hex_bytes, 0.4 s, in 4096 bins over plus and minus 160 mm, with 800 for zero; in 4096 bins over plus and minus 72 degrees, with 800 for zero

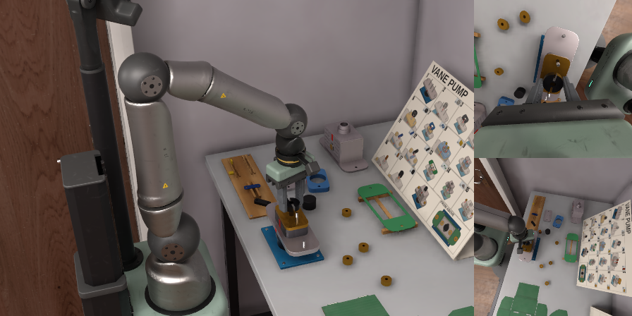R 82 1004 1363, 0 100 0, -81 0 -58, 39. Base. Camera 1993, -3 54 84, 100 5 0

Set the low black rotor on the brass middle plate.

801804837800800800FEE800800800
